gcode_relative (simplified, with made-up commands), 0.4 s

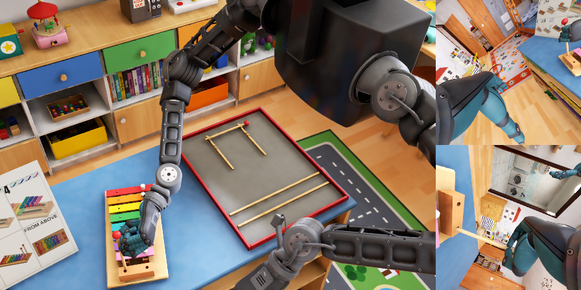R 617 -4 171, 96 -10 -28, 10 99 0, 0, tips 18 36 106, 19 53 108, 7 45 63, -10 43 56. L 429 319 239, 0 0 -100, -100 0 0, 96, tips 15 12 123, 21 -106 124, 4 -106 125, -13 -107 122. Camera 716 664 1171, -36 -61 -71, -86 50 1

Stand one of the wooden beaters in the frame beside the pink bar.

T1 G91 G1 X-0.6 Y-0.2 Z-4.4 A0.0 B0.0 C0.0 S0.3
